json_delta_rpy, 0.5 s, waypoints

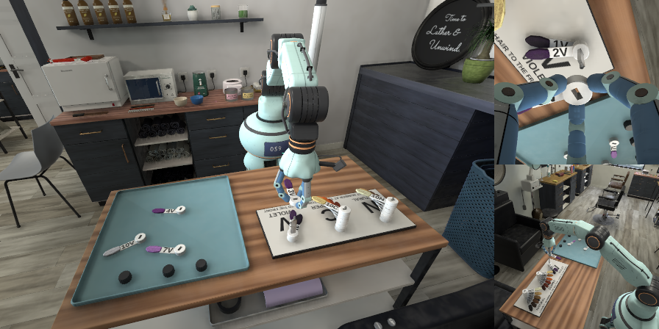R 646 -150 160, 0 -1 -100, 54 -84 1, 24, tips 0 -19 146, 17 10 146, -18 11 146. Base. Camera 1083 -363 567, -83 16 -53, 22 98 -3

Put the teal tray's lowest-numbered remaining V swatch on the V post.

{"arm": {"position": {"x": 7.2, "y": -1.4, "z": -38.5}, "rotation": {"roll": 0.0, "pitch": -0.4, "yaw": -0.3}, "grip": 0.06, "thumb": {"thumb_x": 0.0, "thumb_y": 21.7, "thumb_z": -11.8}, "index": {"index_x": -28.0, "index_y": -16.9, "index_z": -19.0}, "middle": {"middle_x": 27.7, "middle_y": -15.1, "middle_z": -17.9}}, "base": {"forward": 0.0, "left": -0.1, "turn_left": 0.0}}
